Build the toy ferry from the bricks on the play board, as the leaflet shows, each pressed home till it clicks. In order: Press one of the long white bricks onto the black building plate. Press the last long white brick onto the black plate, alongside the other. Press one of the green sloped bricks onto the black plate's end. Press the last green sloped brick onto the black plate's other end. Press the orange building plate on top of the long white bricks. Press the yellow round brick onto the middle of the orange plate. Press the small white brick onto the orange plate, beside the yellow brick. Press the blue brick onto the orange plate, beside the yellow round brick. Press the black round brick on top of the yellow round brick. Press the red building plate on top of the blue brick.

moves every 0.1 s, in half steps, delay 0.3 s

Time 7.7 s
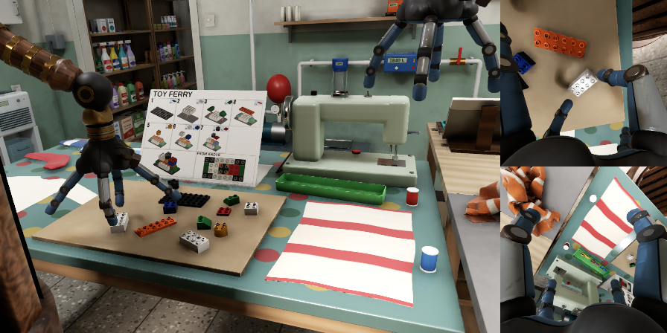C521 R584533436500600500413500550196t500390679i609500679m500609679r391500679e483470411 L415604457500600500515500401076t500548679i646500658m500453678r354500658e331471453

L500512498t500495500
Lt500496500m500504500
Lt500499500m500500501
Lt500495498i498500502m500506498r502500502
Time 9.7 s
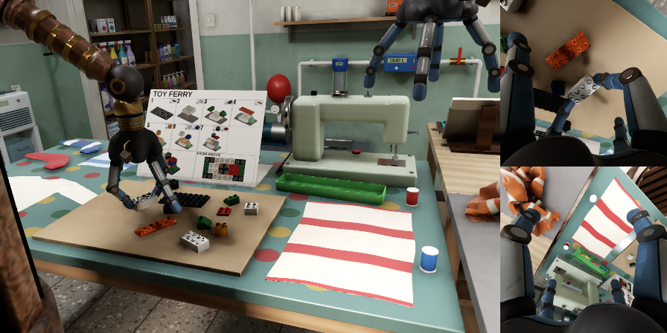C521 R584533436500600500413500550196t500390679i609500679m500609679r391500679e483470411 L430601471500600499429500429057t500538677i624500674m500461677r377500674e351462473

L534500526500558500500r504500502e538502510
L532500526500558500500e538502510
L532500526502558498500e544494516
L532502528502558498500e542500508
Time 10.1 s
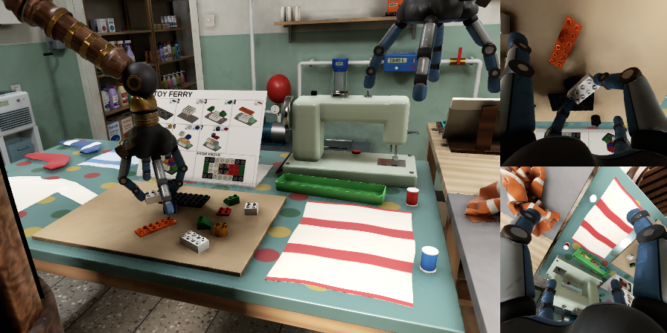C521 R584533436500600500413500550196t500390679i609500679m500609679r391500679e483470411 L436601476500600500408500462057t500538677i628500672m500461677r381500676e357462475

L530506524500554500500r502500500e542504504
L526512518500544500500e544506504
L520514516502534500500e532514496
L514514510502522500500e518520488
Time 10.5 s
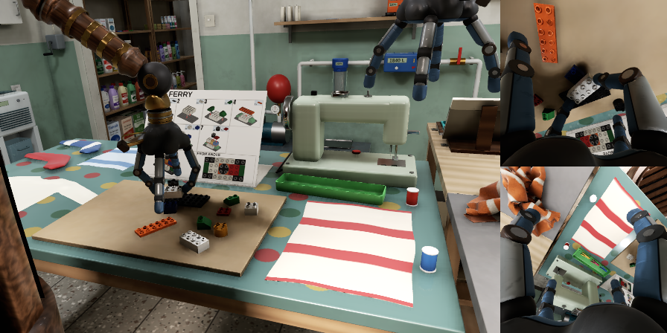C521 R584533436500600500413500550196t500390679i609500679m500609679r391500679e483470411 L443602483500600500400500506057t500538677i628500672m500461677r383500677e365461477

L506510504502512500500e512516488
L502506498500506500500e510510494
L502502498500504500500
hold
